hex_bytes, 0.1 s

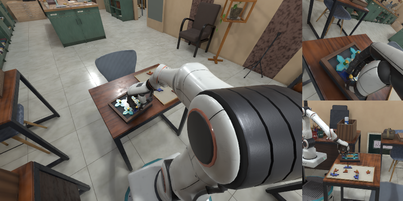R -85 557 475, -4 100 1, -91 -4 42, 20, tips 21 46 177, 33 87 178, 9 87 178, -14 57 92, -30 56 83. Base. Camera 612, 0 73 69, 100 0 0

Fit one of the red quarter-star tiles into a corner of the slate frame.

8008047A7800800800D97800800800800800800800800800800800800800800800800800800
